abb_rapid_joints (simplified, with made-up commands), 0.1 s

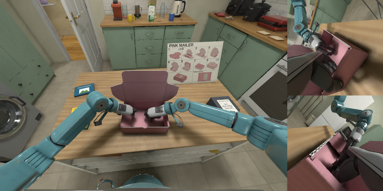R joints 56 35 -79 89 98 -33 -65, 451 -35 816, 17 26 -95, -2 96 26, 0, tips 12 43 121, 23 47 124, 4 50 125. L joints 30 26 -37 108 46 -72 -55, 465 100 853, 40 9 -91, -1 100 10, 35, tips 15 -23 124, 21 -72 124, 4 -73 124. Torso joints 326. Base. Head 0 49. Camera 139 0 1379, 66 0 -75, 0 -100 0
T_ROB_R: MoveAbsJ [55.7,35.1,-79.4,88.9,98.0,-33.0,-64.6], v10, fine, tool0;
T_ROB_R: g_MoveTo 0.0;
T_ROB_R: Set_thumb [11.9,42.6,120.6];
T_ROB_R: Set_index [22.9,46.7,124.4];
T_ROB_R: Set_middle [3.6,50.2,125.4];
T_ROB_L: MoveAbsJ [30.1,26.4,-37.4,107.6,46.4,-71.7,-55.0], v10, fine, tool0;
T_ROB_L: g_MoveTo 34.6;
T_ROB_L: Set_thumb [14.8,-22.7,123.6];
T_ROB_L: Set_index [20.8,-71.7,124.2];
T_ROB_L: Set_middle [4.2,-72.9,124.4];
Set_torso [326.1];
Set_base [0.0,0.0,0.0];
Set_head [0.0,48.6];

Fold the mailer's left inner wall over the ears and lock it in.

T_ROB_R: MoveAbsJ [55.3,34.9,-79.7,88.4,97.8,-32.9,-65.0], v60, fine, tool0;
T_ROB_R: Set_thumb [12.2,42.8,121.0];
T_ROB_R: Set_index [24.7,51.5,125.8];
T_ROB_R: Set_middle [3.9,48.9,125.2];
T_ROB_L: MoveAbsJ [27.0,27.9,-37.6,109.1,43.3,-66.5,-57.2], v150, fine, tool0;
T_ROB_L: g_MoveTo 22.1;
T_ROB_L: Set_thumb [15.8,-31.7,122.6];
T_ROB_L: Set_index [20.8,-66.7,124.2];
T_ROB_L: Set_middle [4.2,-68.9,124.4];
Set_base [-0.1,0.0,0.0];
